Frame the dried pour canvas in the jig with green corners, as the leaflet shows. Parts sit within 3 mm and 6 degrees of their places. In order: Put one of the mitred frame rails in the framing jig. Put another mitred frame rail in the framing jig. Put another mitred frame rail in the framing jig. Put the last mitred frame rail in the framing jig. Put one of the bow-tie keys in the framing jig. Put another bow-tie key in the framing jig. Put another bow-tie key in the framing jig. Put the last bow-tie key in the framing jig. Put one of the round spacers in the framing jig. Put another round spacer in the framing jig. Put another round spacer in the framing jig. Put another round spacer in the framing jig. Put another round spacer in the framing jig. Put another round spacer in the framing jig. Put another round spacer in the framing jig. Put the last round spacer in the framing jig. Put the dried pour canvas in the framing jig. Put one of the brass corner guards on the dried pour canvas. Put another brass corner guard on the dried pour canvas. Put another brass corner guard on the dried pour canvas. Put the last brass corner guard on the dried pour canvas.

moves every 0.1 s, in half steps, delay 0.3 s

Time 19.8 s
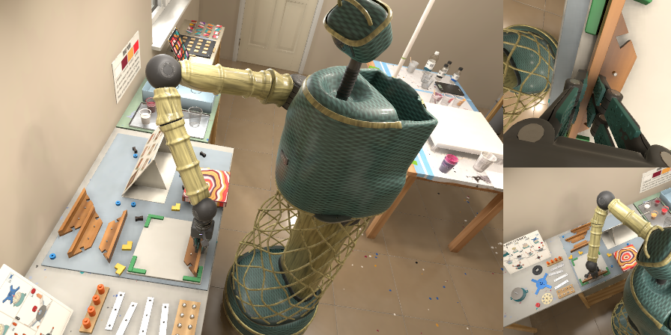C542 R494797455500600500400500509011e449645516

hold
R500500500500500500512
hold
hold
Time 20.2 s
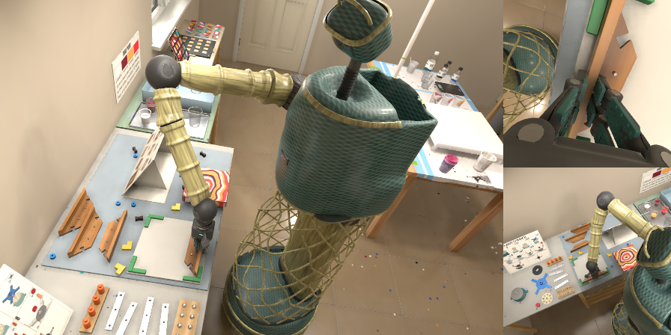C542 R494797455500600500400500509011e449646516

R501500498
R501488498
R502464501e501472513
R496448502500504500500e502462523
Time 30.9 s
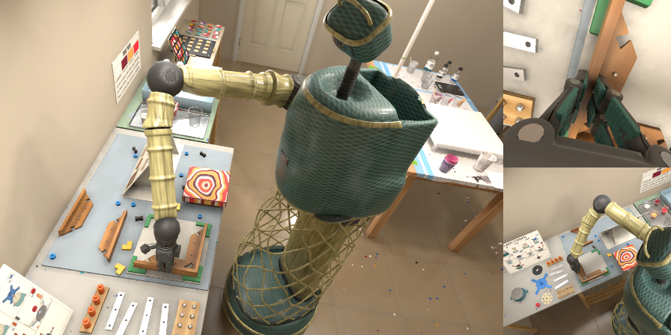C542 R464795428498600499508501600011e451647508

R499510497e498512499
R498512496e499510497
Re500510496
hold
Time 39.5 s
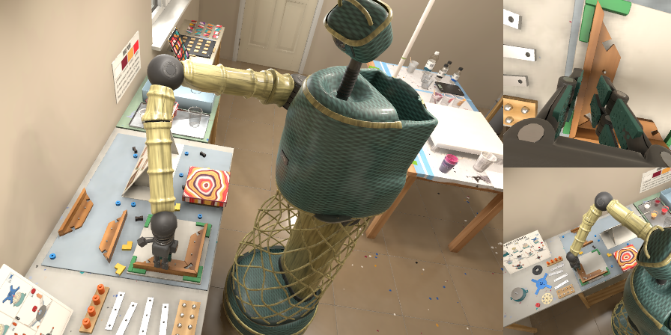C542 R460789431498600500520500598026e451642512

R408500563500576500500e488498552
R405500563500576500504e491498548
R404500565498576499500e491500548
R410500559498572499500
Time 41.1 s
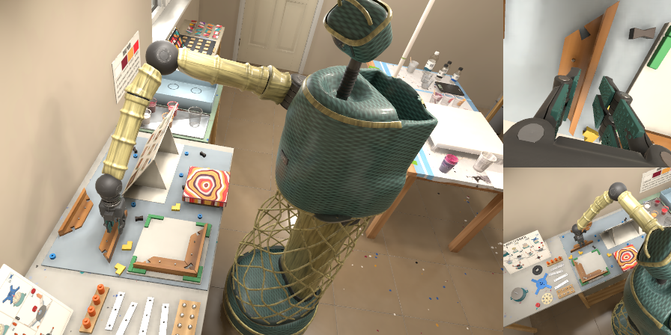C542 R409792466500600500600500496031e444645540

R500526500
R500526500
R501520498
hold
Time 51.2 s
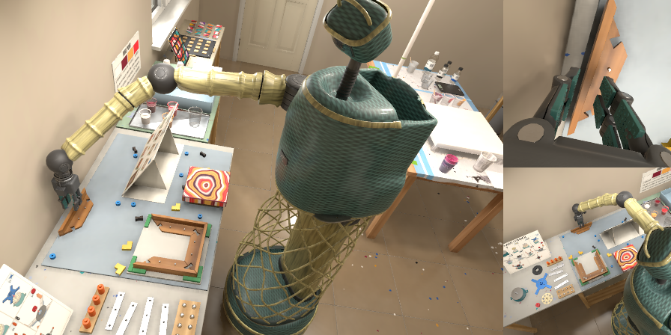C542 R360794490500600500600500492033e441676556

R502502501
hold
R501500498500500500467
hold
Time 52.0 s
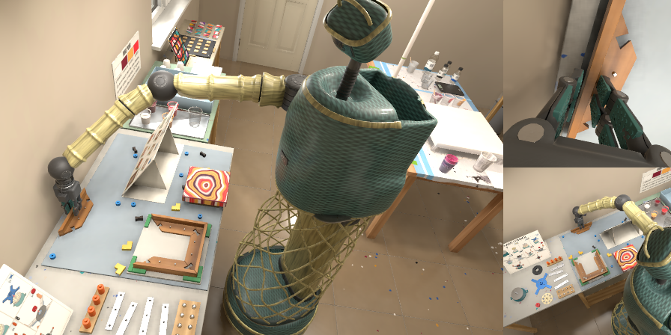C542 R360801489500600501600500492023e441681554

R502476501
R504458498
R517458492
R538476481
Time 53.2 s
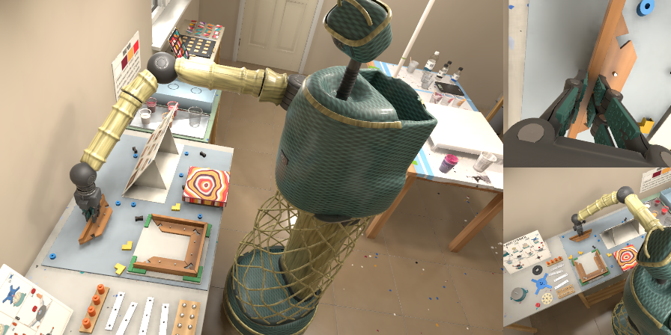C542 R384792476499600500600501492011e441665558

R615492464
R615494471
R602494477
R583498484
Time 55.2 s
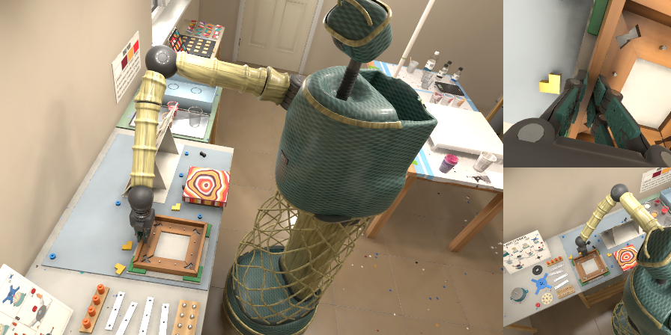C542 R437795460499600500600501492011e442652545

hold
R498500499
hold
R498500499499500502512
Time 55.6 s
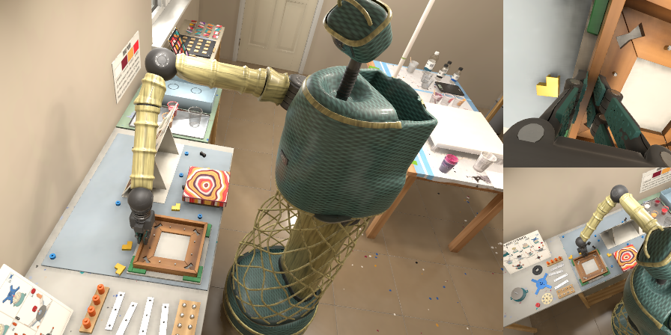C542 R437798460500600500600500492011e442654545

hold
hold
hold
R502496501
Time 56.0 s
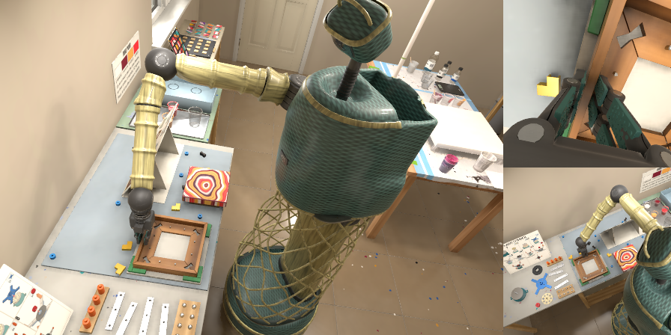C542 R437798460499600500600501492024e442654545

R502476501
R499458502
R495462511501496498503e503472518
R490476527501492498507e502478527
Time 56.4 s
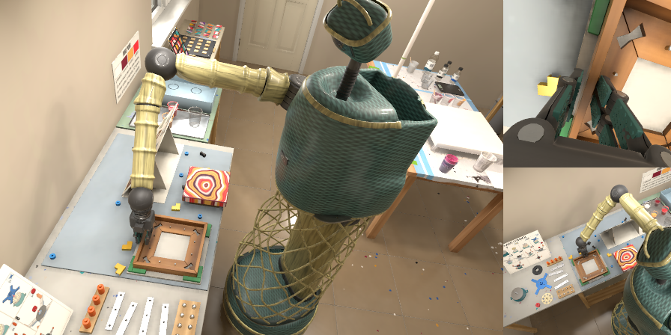C542 R437797460499600500600501492024e442653545

R480488554500484500500
R471496579500476500505
R463500600501470498500
R460502607501468498504
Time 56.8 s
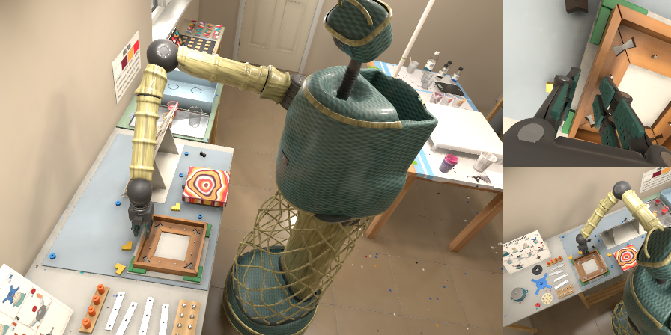C542 R435790464499600500600501496031e442648549

R465506596498472499500
R475512574500478500500
R484526544501486498500
R493534519
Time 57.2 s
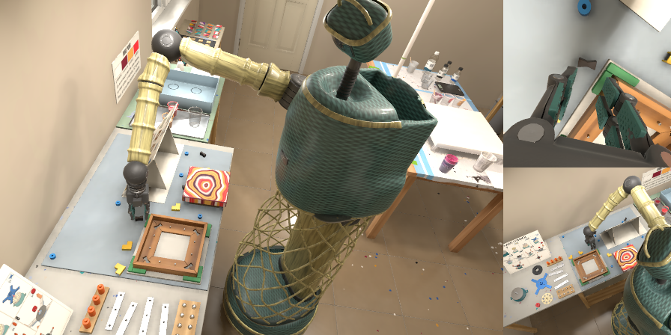C542 R427790486500600500598500519040e443647568

R498524506
R499506502
hold
hold
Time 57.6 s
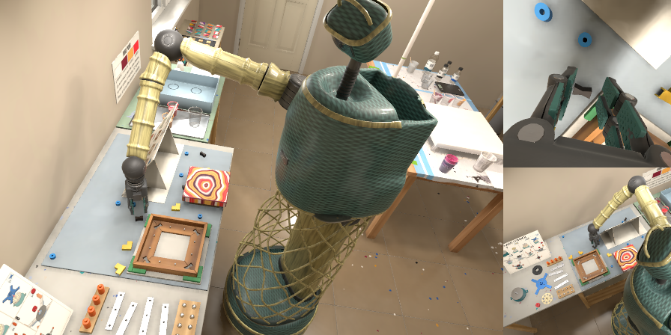C542 R424796495501600500596499527040e444650577

R500500496
hold
R500506496502498501500
R500518493
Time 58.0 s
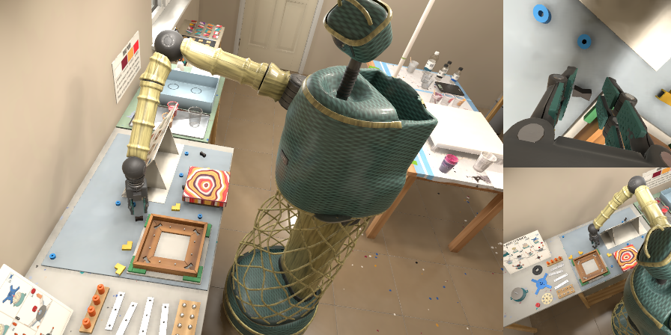C542 R424796495501600500596500527040e444651577

R500528493
R500532496
R499524497
hold
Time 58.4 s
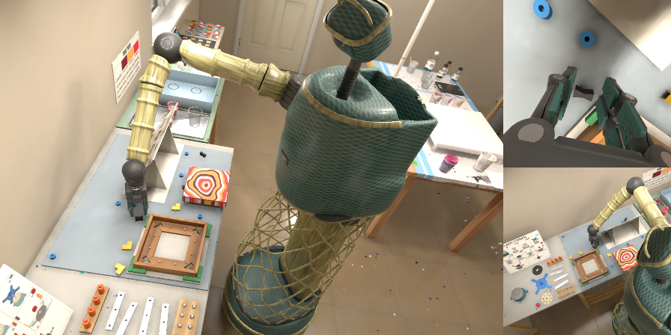C542 R424799494500600500596500528040e443652574

hold
R503498499499500502460
hold
R500500500
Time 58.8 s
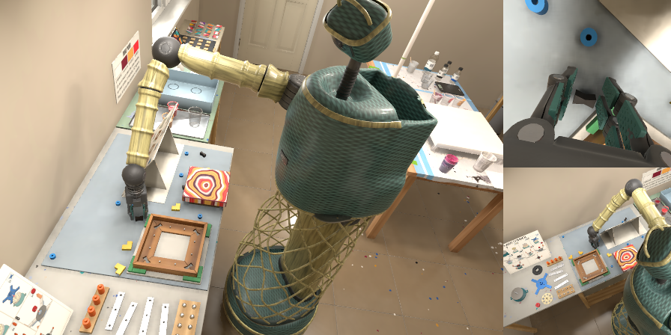C542 R424803493500600500596500528040e443656572

hold
hold
hold
R500476500
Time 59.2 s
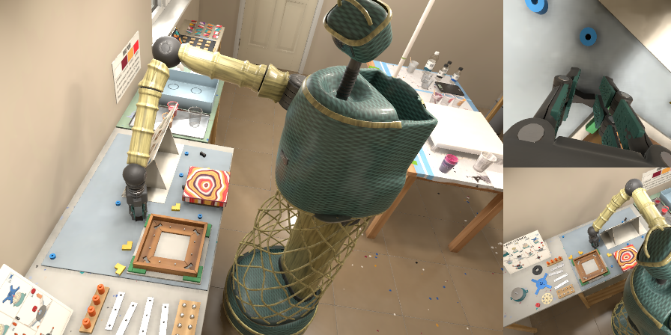C542 R424803493500600500596500528031e443655573

R501450498
R503428495500502500500
R507420488503506499500
R515438469504520500500
R525466445507536500500
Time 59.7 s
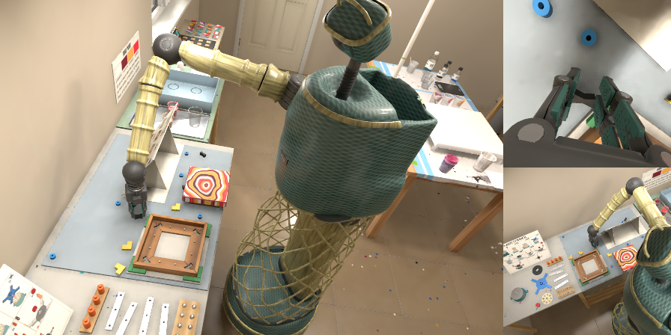C542 R424798493499600500596501528031e443652574

R537486419508552498500
R545494399510564499500
R550500392510568499500
R552500391508570498500
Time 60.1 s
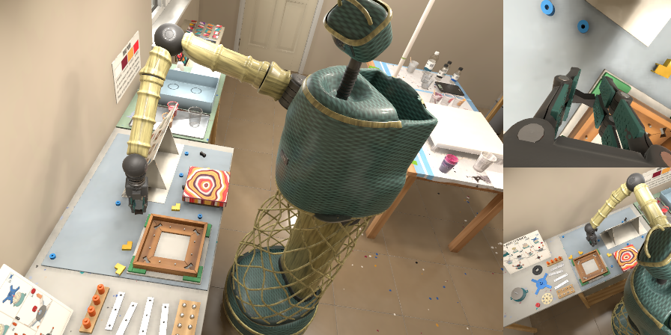C542 R426785489499600502599501517031e444643570

R552500391507570497500
R549500396508566495500
R542510411506556494500
R533522433505542496500
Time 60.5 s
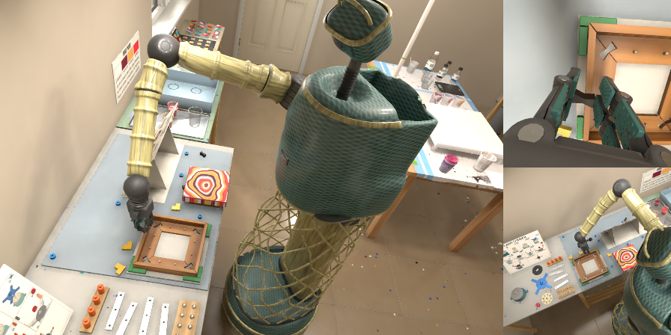C542 R438784463504600509592500462031e444643545

R519534462501526498500
R508538484500512500500
R501526498
R500508500
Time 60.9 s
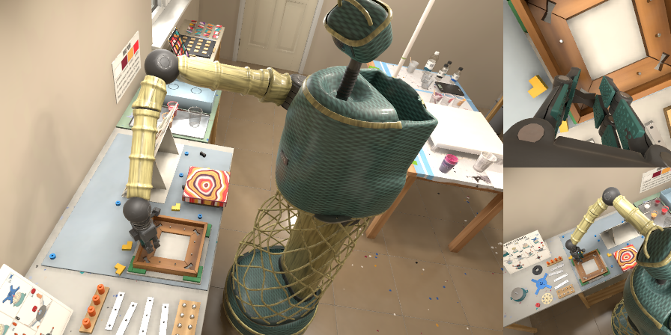C542 R447786444512599511568500427031e445648527

hold
hold
R496512500501500498500
R492524497500500496500
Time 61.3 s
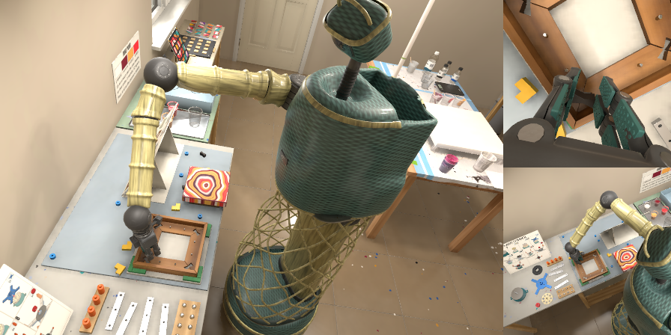C542 R448792442512599510564500423031e445652524

R494524498
R497516498
R499508497
R498502496499502502500
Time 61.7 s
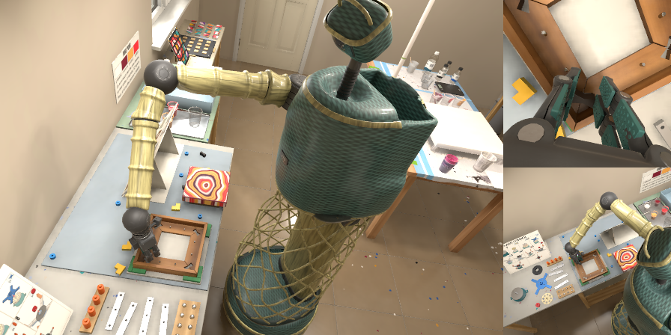C542 R447795441514598511564499424031e445655523

R499502497495500508500
R502506501489500514500
R502508504486500515500e506466494
R504506505489500514500e506468494
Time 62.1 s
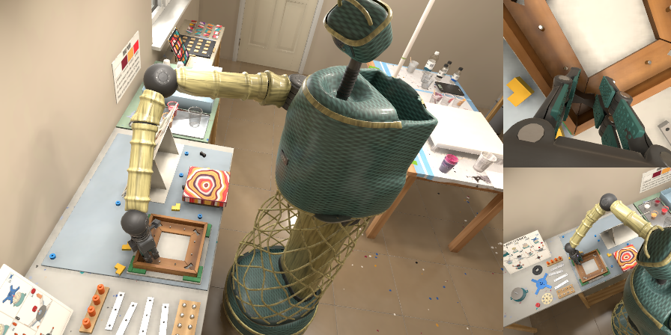C542 R446797441514598510564499423031e445657523

R503502502494500510500
hold
hold
R501508503
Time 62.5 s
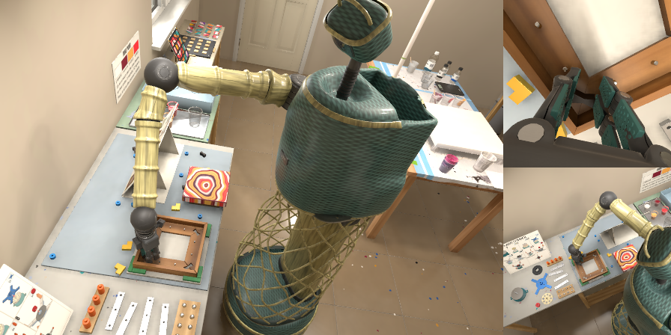C542 R447798441503600501564499423031e446651522

R502514501
R501510498499500502500
R501506498499500502510
R501504498500500500506
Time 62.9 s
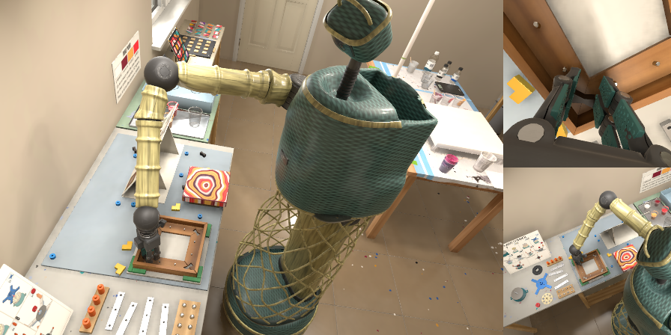C542 R447799442501600500564499423031e446650521

hold
hold
R500498500
R500478500
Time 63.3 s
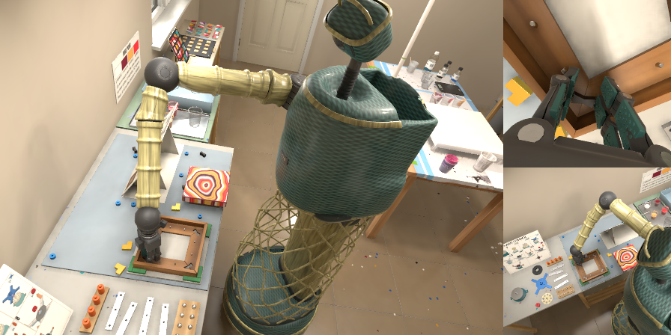C542 R447800442500600500564500423035e446651521

R500454500
R502438504
R505438515
R509458541
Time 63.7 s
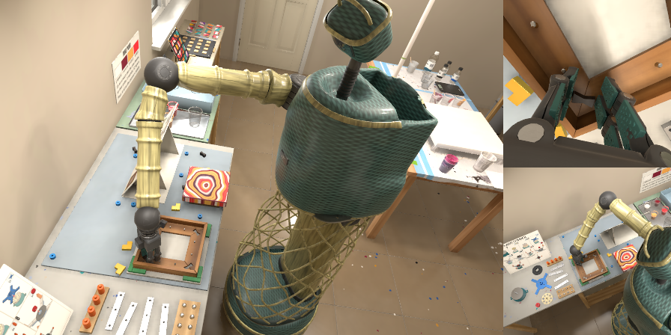C542 R447798442501600500564500423037e446649521

R515484569501498498500e499464547
R521496594501496498500e499464554
R526498611500496500500
R528500620500496500500
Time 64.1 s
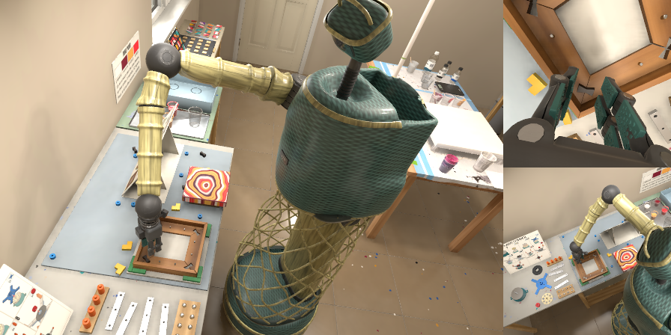C542 R448786446500600500564500423037e447639528

R527500621500496500503
R527500621501496498500
R530500621501494498500
R528500620
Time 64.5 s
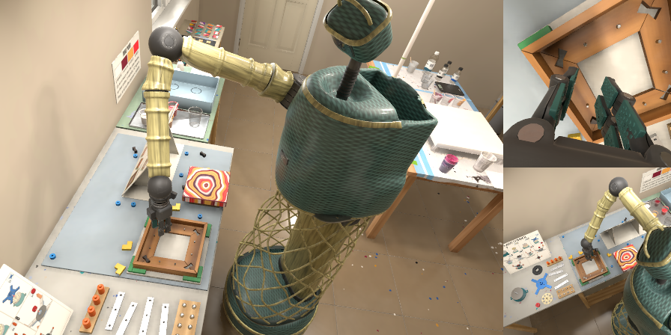C542 R454786469500600499567499425037e447631541

R529500623502496501500
R527500621502496501500
R527500621501496498500
R527500621501496498500
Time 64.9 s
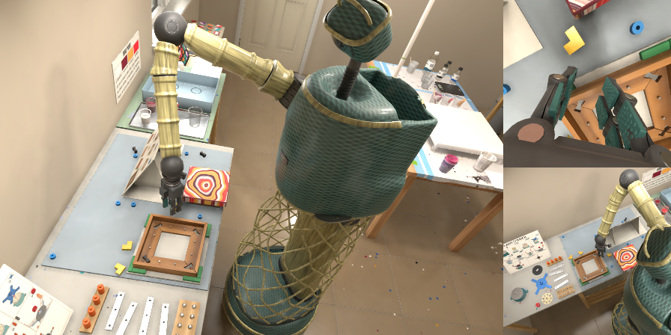C542 R460786496501600499569499428040e448626560

R528502620503496499503
R528500620502494501500
R528500620
R528500620503496499500
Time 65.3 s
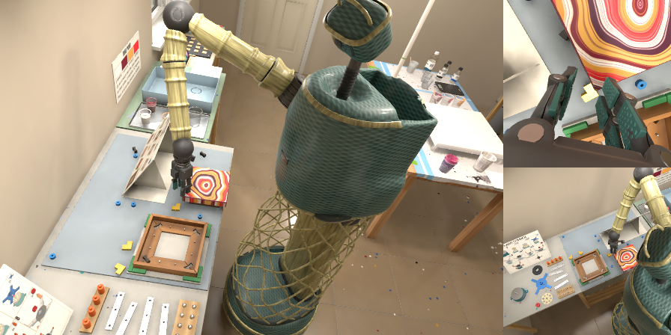C542 R466786523501600499572499430040e452624583

R527500621503496499500
R525500618502496501500
R527500619502496501500
R526500620503496499503
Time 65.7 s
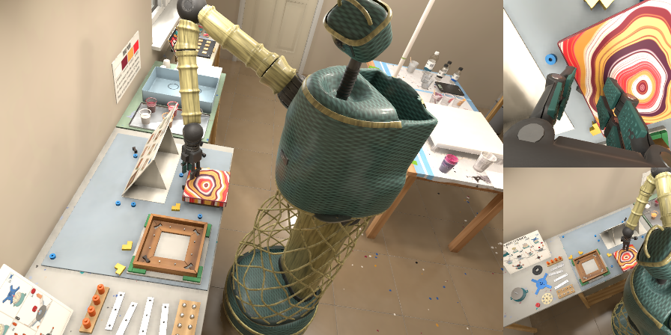C542 R473786551500600499574499433043e461622607

R526500620503494499500
R524500619
R523504617502496501500
R519516597
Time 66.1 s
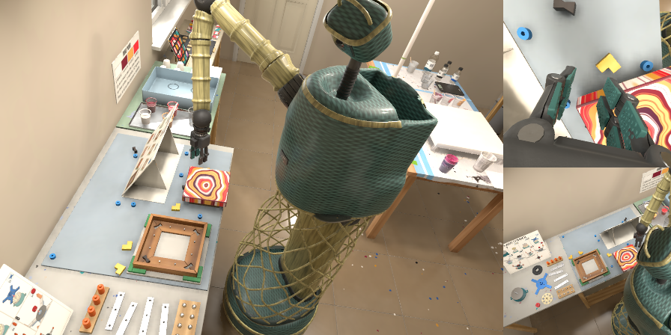C542 R479786577500600499576499435046e475618626

R514532571503498499500
R505542541
R501542517
R498526506
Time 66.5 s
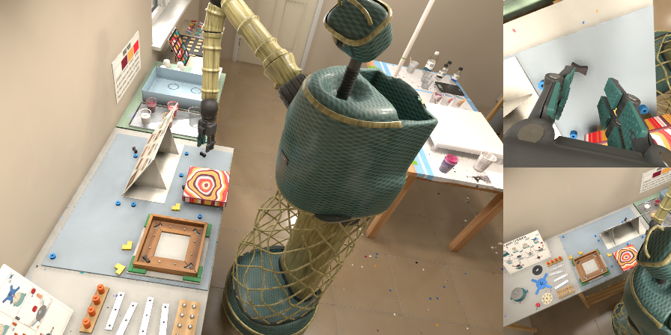C542 R485788601500600498578499438046e486615637

hold
hold
hold
R499498497
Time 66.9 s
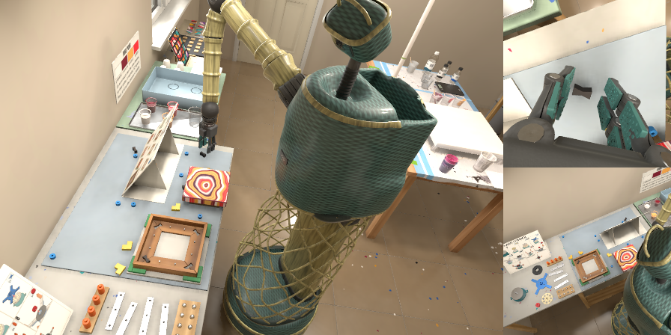C542 R486796607501600499579499438046e486623642

hold
hold
R499500497
hold
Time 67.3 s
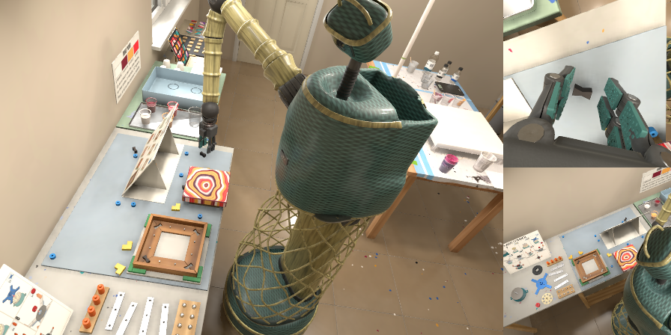C542 R486796607500600500579500438046e486623642

hold
R501498498
hold
R500506500500498500500
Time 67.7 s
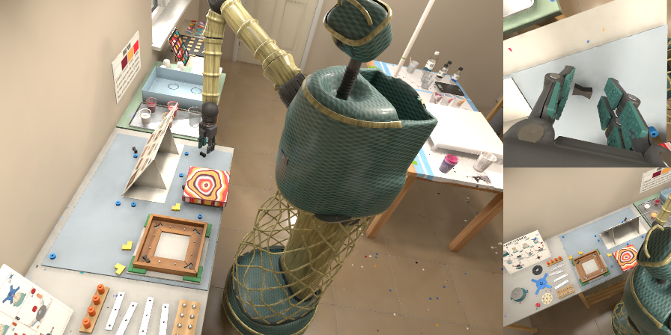C542 R485796607500600500579500438046e486623642

R499520502
R499526502
R499528502
R500520500
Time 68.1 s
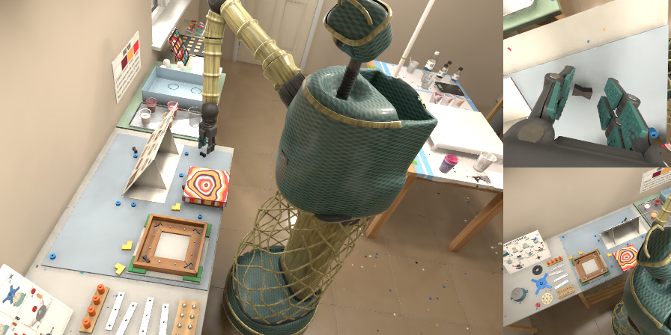C542 R485797607500600500579500439046e486624642

hold
hold
R501498498502500501460
R501500498502500501460
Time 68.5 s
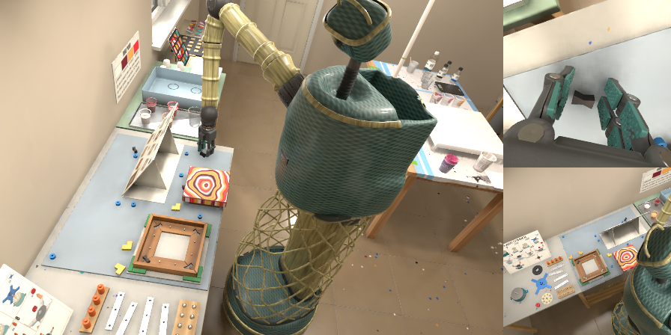C542 R485802608501600500579499439046e485630644

R500500500500500500460
R498498499500498500468
hold
R501500498500500500500
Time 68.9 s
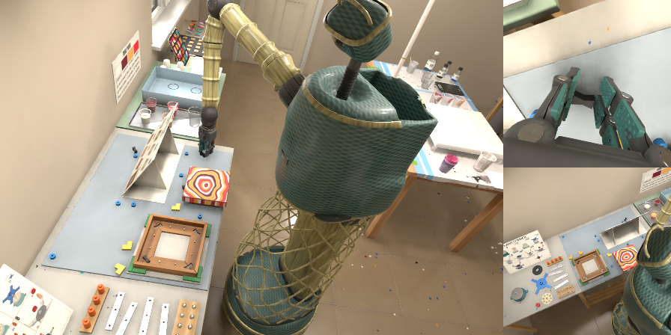C542 R485802607500600500579500439032e486630645

hold
hold
hold
hold
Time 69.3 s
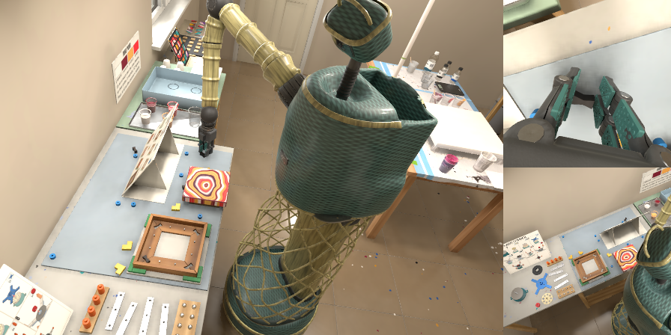C542 R485802607500600500580500439031e485630645

hold
R502500501
hold
hold
hold
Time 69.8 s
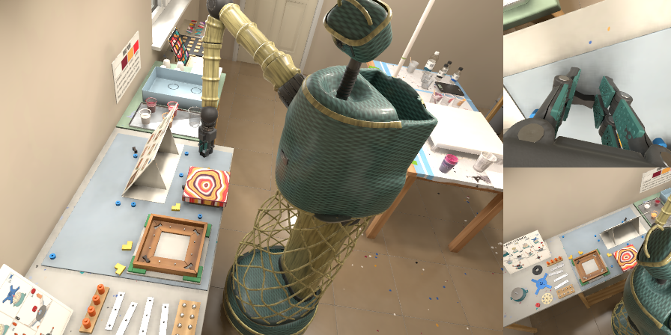C542 R485802607500600500580500439031e485630645

R501472498
R501444498
R499426487500504500500
R497424475501510498500
R489444443502522497500
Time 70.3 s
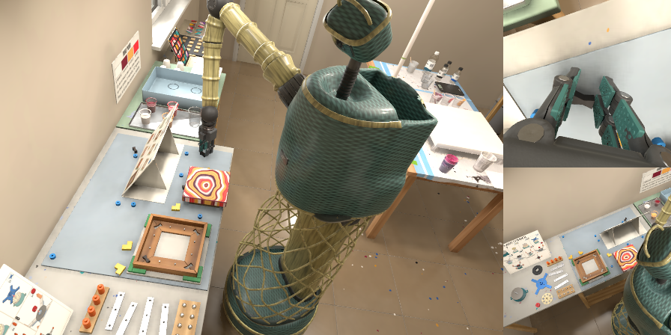C542 R485800608500600500579500439031e486628644

R479470411502534497500
R472488390504542498500e467518474
R469492381502548497500e463532479
R468492375500548496500e458536473
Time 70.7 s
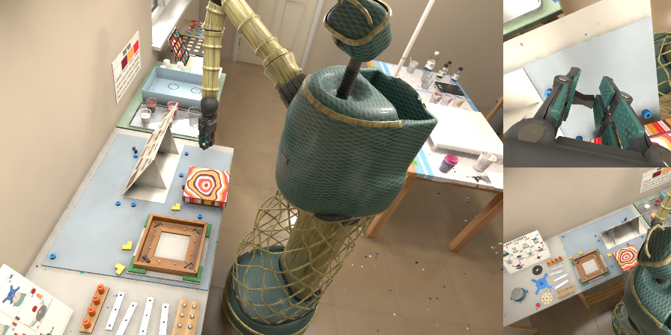C542 R484785601501600500574500432031e485612634

R467490373500548496500e456536465
R469490369500550496500e452534456
R468490371499550497500e450528445
R466490374499550497500
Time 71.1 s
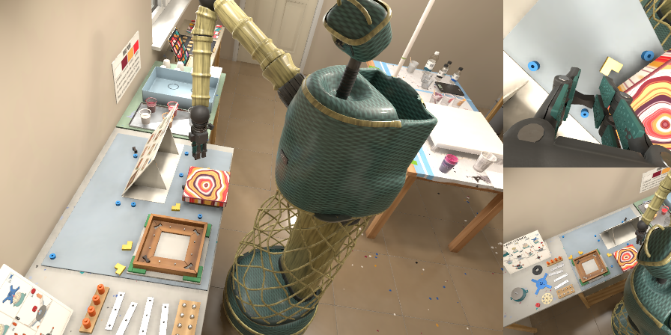C542 R477783576504600503546500411031e476617626

R466492374499550497500
R465492372498550496500
R467492373498550496500
R467492373498550496500
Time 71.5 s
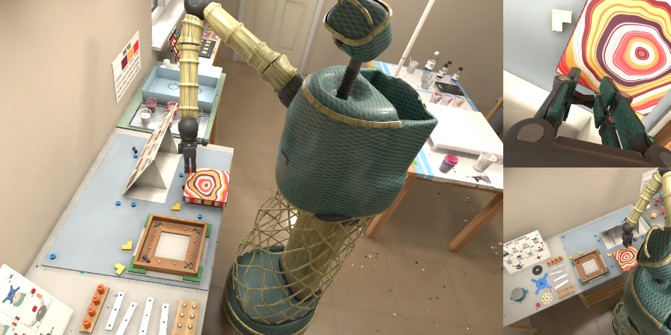C542 R471782551507600502515501401031e464623613

R466492374497550498500
R463490372497550498500
R464492373495550497500
R466496374495548497500
